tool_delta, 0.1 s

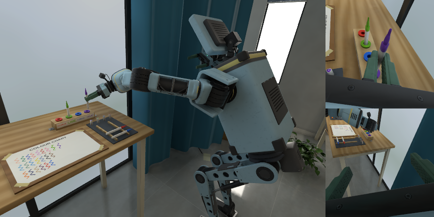R 223 172 1236, -91 24 -33, -40 -36 84, 110. L -401 359 918, -81 42 -41, -45 0 90, 9. Base. Camera 472, 2 40 92, 100 -6 0

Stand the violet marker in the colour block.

R500500500 L497501508500500500491 B500500500
